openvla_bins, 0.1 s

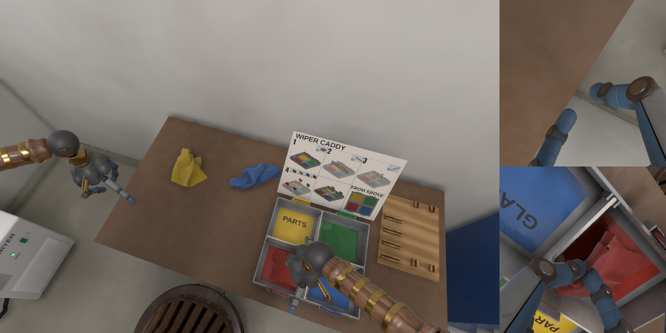R 183 374 953, -1 47 88, -95 -28 14, 0, tips 0 -7 178, 130 0 171, 2 10 179, -117 0 177. L -555 68 1034, -1 48 88, -54 74 -41, 30, tips 0 25 179, 146 0 157, 0 -25 179, -144 0 159. Base. Camera 1090, 0 -48 -88

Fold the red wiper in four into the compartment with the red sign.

128 128 128 128 128 128 4 128 118 131 128 128 128 128 141 134 124 128 124 128 128 128 128 128 128 39 128 128 128 128 128 128 128 128 128 128 128 128 128 128 128
